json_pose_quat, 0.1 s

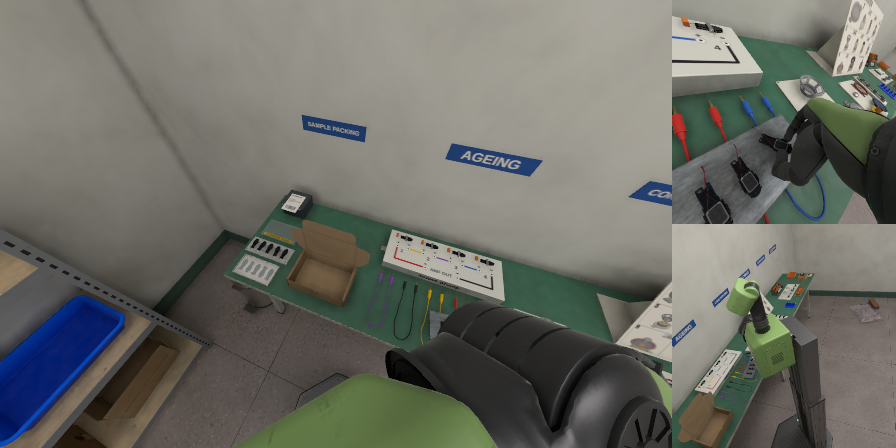R 52 -582 23, 13 3 -99, -21 -98 -6, 7, tips 19 30 106, 18 62 108, 7 44 68, -10 41 60. Base. Camera 119 -33 857, 57 -28 -77, -44 -90 0
{"arm": {"position": [0.052, -0.582, 0.023], "rotation": [0.021, -0.992, 0.109, -0.065], "gripper": 0.007, "thumb": [0.019, 0.030, 0.106], "index": [0.018, 0.062, 0.108], "middle": [0.007, 0.044, 0.068], "ring": [-0.010, 0.041, 0.060]}, "base": [0.000, 0.000, 0.000]}

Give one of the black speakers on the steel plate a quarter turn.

{"arm": {"position": [0.054, -0.587, 0.023], "rotation": [0.040, -0.997, 0.042, -0.059], "gripper": 0.005, "thumb": [0.018, 0.032, 0.105], "index": [0.018, 0.060, 0.106], "middle": [0.007, 0.044, 0.069], "ring": [-0.010, 0.041, 0.061]}}
